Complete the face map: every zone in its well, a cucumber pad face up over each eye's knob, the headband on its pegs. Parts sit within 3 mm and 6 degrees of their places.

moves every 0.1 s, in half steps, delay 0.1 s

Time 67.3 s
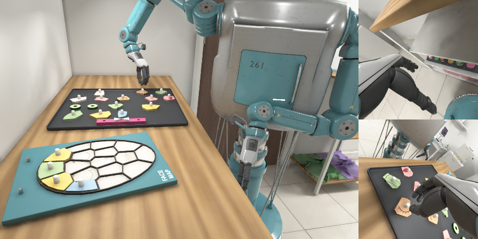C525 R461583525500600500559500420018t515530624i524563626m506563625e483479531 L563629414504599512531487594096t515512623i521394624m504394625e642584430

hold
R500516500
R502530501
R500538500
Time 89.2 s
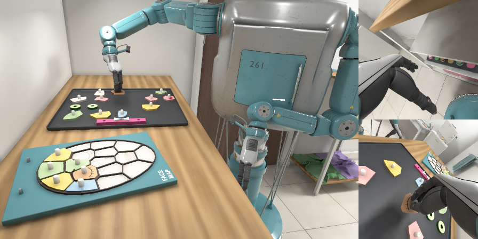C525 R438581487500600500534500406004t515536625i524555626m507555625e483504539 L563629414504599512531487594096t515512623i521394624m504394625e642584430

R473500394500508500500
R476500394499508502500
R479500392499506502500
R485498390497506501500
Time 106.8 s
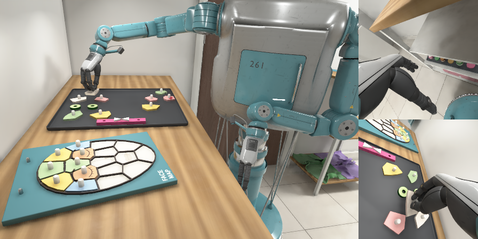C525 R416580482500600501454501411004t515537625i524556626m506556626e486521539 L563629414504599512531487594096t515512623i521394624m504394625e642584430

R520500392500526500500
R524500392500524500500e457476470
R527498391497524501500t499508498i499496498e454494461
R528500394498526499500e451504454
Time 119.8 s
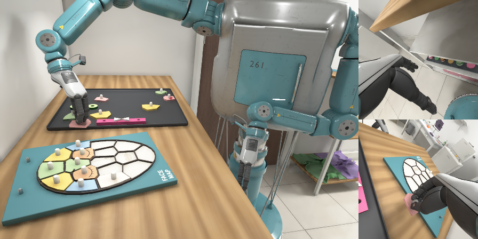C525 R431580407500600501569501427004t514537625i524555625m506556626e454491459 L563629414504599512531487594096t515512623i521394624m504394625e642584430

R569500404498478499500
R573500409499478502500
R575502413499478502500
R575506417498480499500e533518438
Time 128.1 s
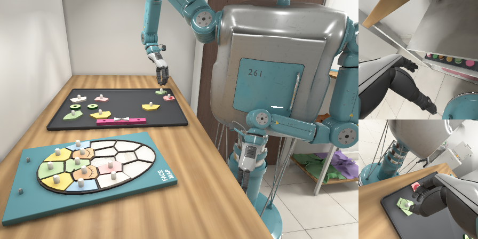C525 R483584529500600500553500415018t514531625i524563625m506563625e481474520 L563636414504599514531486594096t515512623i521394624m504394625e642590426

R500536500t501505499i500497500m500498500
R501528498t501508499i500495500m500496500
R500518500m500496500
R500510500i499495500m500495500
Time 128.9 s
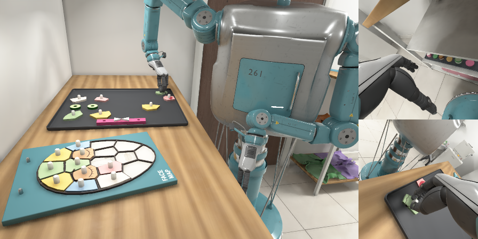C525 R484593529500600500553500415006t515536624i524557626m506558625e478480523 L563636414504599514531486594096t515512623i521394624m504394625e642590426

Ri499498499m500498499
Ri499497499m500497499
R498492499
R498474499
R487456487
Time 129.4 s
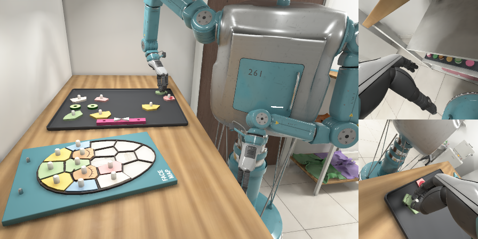C525 R484592529500600500553500415005t515538624i524557625m506558625e479480523 L563636414504599514531486594096t515512623i521394624m504394625e642590426

R468446465500502500500
R449452443500504500500
R433470426500506500500
R428486416
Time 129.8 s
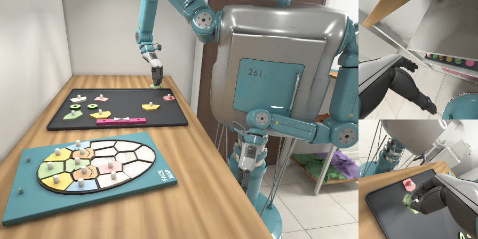C525 R476582521500600500551501414005t515538624i524557625m506558625e479472516 L563636414504599514531486594096t515512623i521394624m504394625e642590426

R428496408498506499500
R432498406498506499500
R436500404499506502500
R438500401499506502500
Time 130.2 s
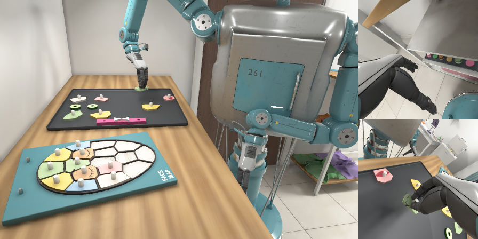C525 R461581502501600500548500412005t515538624i524557625m506558625e474470508 L563636414504599514531486594096t515512623i521394624m504394625e642590426

R445500398499506502500
R448500395499506502500
R454500394499506502500
R461500391498506499500
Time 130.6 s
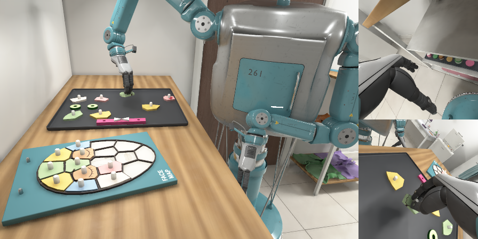C525 R451581483500600501545500411005t515538624i524557625m506558625e469471501 L563636414504599514531486594096t515512623i521394624m504394625e642590426

R466500390498506499500
R473500387499506502500
R478498386499506502500
R485498386499506502500
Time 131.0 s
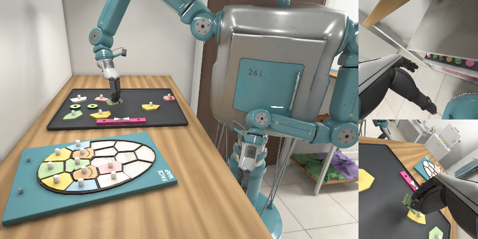C525 R443581457501600501541500409005t515538624i524557625m506558625e465473493 L563636414504599513531486594096t515512623i521394624m504394625e642590426

R491500385499506502500
R497500384499506502500
R504498383497506501500
R510498385497506501500
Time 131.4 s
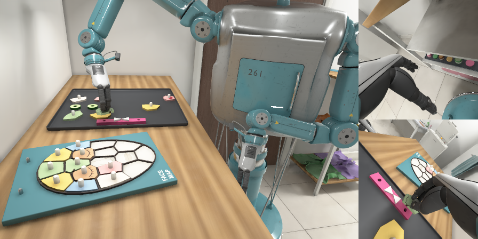C525 R441581433500600501537501407004t515538624i524557625m506558625e461476484 L563636414504599513531486594096t515512623i521394624m504394625e642590426

R514500385499506502500
R519500386499506502500
R523498386499506502500
R529498388
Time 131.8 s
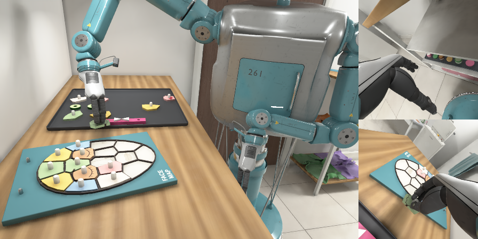C525 R444581408500600501532501405004t515538624i524557625m506558625e459478470 L563636414504599513531486594096t515512623i521394624m504394625e642590426

R535500390498504499500
R538506393498506499500
R537512402
R533520423499502502500
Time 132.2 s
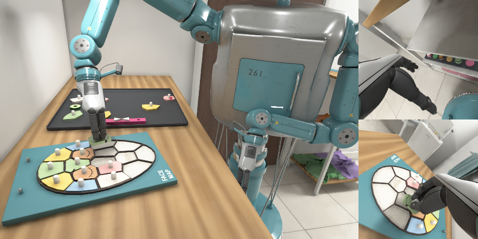C525 R452582386501600501529500404004t515538624i524557625m506558625e461480453 L563636414504599513531486594096t515512623i521394624m504394625e642590426

R523528450499502502500
R511524476
R503512492
R499502497
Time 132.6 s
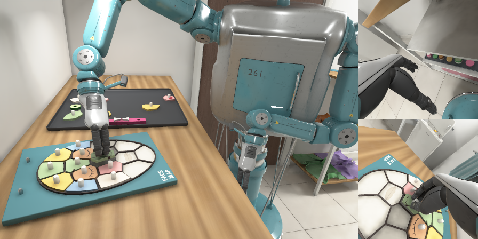C525 R456586377500600501528500404004t515538624i524557625m506558625e463485444 L563636414504599514531486594096t515512623i521394624m504394625e642590426

R500500500
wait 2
R500504500
R500510500500498500500t499506498i500497499
R500512500
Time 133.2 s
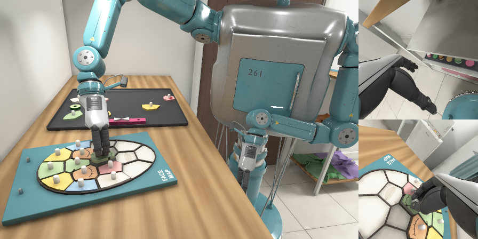C525 R456587376500600500528500404004t515538624i524557625m506558625e462486444 L563636414504599514531486594096t515512623i521394624m504394625e642590426

R500510500500498500500
R500510500
R500510500
R500508500
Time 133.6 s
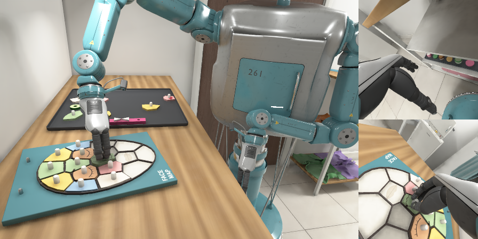C525 R456589376500600500529500404004t515538624i524557625m506558625e462488443 L563636414504599514531486594096t515512623i521394624m504394625e642590426

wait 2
R500500500t501504499i499498500
Rt500501500i500499500m500499500
R500498500t500499500i500501500m500501500
Rt500499500i500502500m500502500
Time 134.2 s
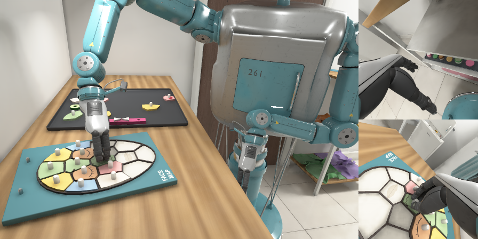C525 R456590376500600500529500404005t515538624i524557626m506558625e461488443 L563636414504599514531486594096t515512623i521394624m504394625e642590426

Rt500498500i500502500m500502500
R500494500t500498500i500503500m500503500
R500474500t500495500i500504500m500504500
R498454506500498500500t500495500i500504500m500503500
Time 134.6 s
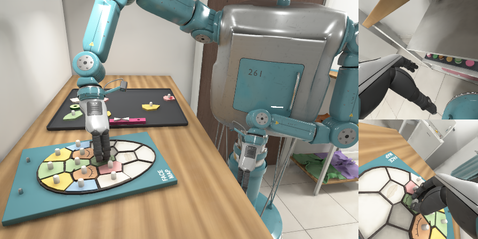C525 R456589376500600500529500404009t515536624i524559626m506561625e461488443 L563636414504599514531486594096t515512623i521394624m504394625e642590426

R487454542500492500500m500501500
R474468581500486500500
R466486604500484500500
R465496610500482500500
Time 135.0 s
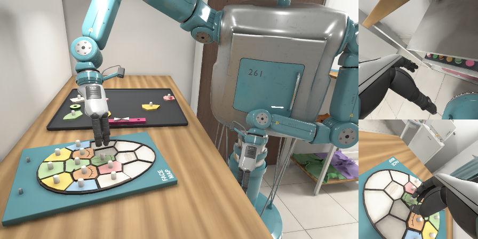C525 R453581385500600500534500406017t515531624i524563626m506563625e462481451 L563636414504599514531486594096t515512623i521394624m504394625e642590426

R466500611500480500500
R466502611502480501500
R465502613503480499500
R463500612503480499500
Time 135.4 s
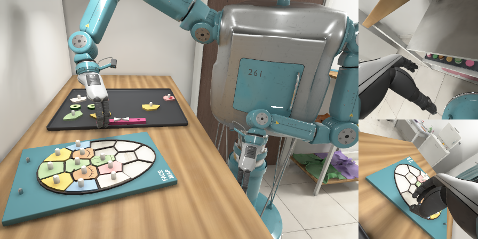C525 R446580407500600499546499411017t515531624i524563626m506563625e458480467 L563636414504599514531486594096t515512623i521394624m504394625e642590426

R462500614502482501500e500498548
R464502615502482501500
R465502613502480501500
R463502612502480501500
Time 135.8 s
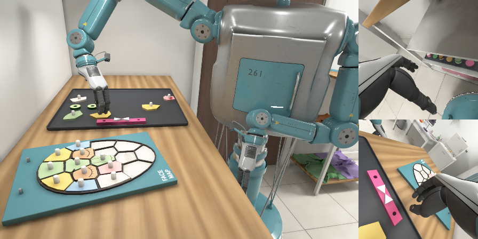C525 R439580431500600499557499418017t515531624i524563626m506563625e458480479 L563636414504599514531486594096t515512623i521394624m504394625e642590426

R463500612503480499500
R462500614503480499500
R463500612502482501500
R463500612500482500500
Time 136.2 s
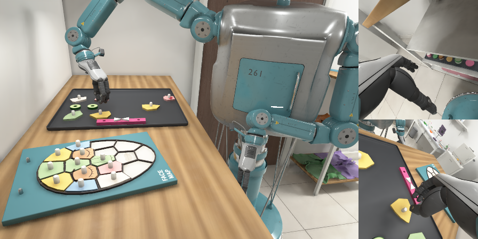C525 R432580454500600500569500427017t515531624i524563626m506563625e458482486 L563636414504599514531486594096t515512623i521394624m504394625e642590426

R465502613500480500500
R465502610502480501500
R466504604502482501500
R470508595502484501500
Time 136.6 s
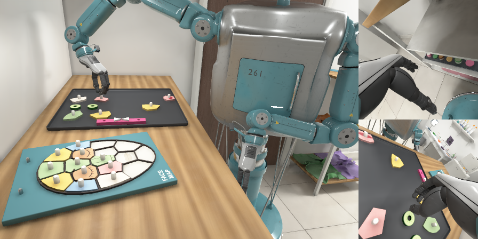C525 R426580475500600499577499436017t515531624i524563626m506563625e456488492 L563636414504599514531486594096t515512623i521394624m504394625e642590426

R478516571503488499500
R485518545503492499500
R493512522
hold
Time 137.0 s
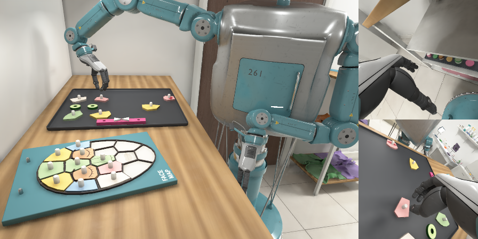C525 R420583493501600500583499445017t515531624i524563626m506563625e454497495 L563636414504599514531486594096t515512623i521394624m504394625e642590426

hold
hold
R500516500
R502532501
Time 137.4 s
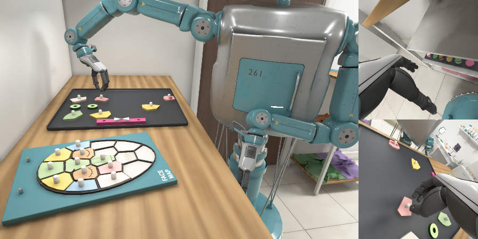C525 R420583494500600500584500445017t515531624i524563626m506563625e454498495 L563636414504599514531486594096t515512623i521394624m504394625e642590426

R502538501
R499534502t501503500i499496500m500497500
R500528500t501505500i499494500m500495500
R500520500i500494500m500495500
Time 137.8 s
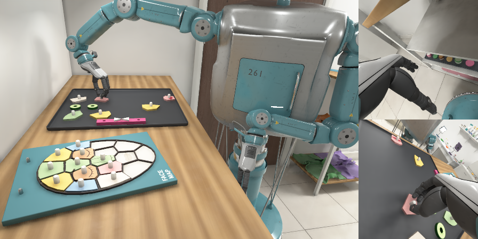C525 R420590494500600500583500445016t515531624i524562626m506562625e453503496 L563636414504599514531486594096t515512623i521394624m504394625e642590426

R500510500t500504500i500494500m500495500
Rt500504500i500494500m500495500
Rt500499500i500493499m500495500
Rt500502499i500497499m500499499
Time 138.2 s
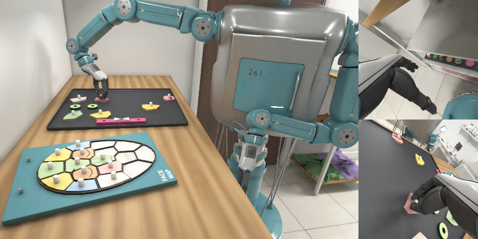C525 R420593494500600500583500445005t515535625i524555626m507556626e453505496 L563636414504599514531486594096t515512623i521394624m504394625e642590426

Rt500506498i499497498m500498498
Rt501509497i499497498
Rt501508498m500497499
R500492500i499496499
R500476500
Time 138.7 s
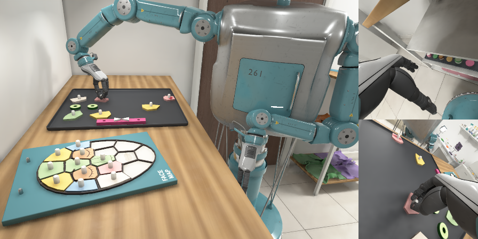C525 R420593494500600500583500445004t515536624i525554625m507556625e453505496 L563636414504599514531486594096t515512623i521394624m504394625e642590426

R503458488499508502500
R511448469500520500500
R517452447500534500500
R525466428500548500500
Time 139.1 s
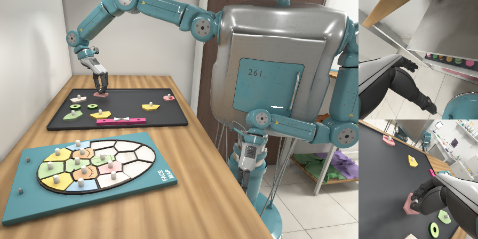C525 R421584490500600500578500437004t515536624i525554626m507556625e454497495 L563636414504599514531486594096t515512623i521394624m504394625e642590426

R530480417498556499500
R530492412498560499500e523442486
R529498411498560499500
R529500411500558500500
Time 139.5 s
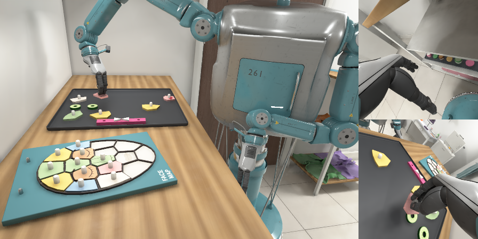C525 R427581473500600500547500412004t515536624i525554626m507556625e459483493 L563636414504599514531486594096t515512623i521394624m504394625e642590426

R529498411500558500500
R529498411497558501500
R529500411497560501500
R529500411497560501500
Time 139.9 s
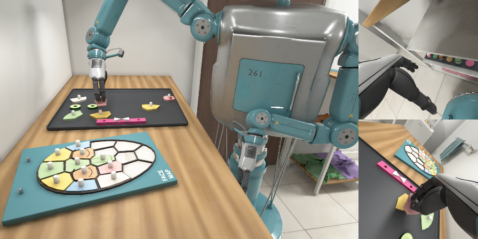C525 R432581456500600500511500401004t515536624i525554626m507556625e464474491 L563636414504599514531486594096t515512623i521394624m504394625e642590426

R529500414500558500500
R529500419500554500500
R528500420500554500500e485586583
R529500419500556500500
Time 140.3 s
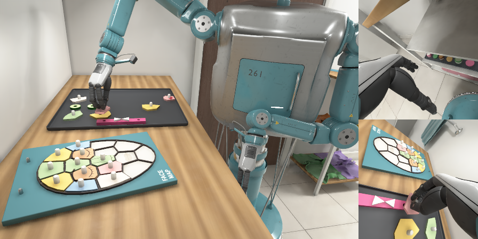C525 R439581436500600500465500406004t515536624i525554626m507556625e465476500 L563636414504599514531486594096t515512623i521394624m504394625e642590426

R526498412501558503500
R525498409501558503500
R524498411499560502500
R525500414499560502500
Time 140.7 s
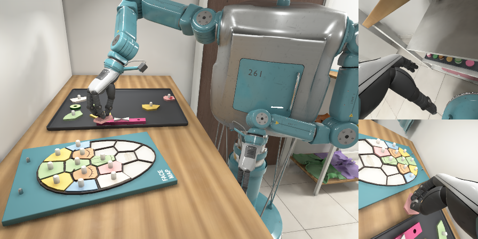C525 R445581420500600500434500424004t515536624i525554626m507556625e457499504 L563636414504599514531486594096t515512623i521394624m504394625e642590426

R526500415500560500500
R527502413502560501500
R528506416502560501500e506616358
R526514419502558501500e522588359
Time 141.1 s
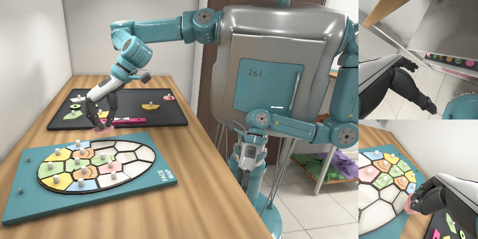C525 R451581399501600499407500464004t515536624i525554626m507556625e451526482 L563636414504599513531486594096t515512623i521394624m504394625e642590426

R524520430502548501500
R519528453502532501500
R511528476502516501500
R503516492500506500500
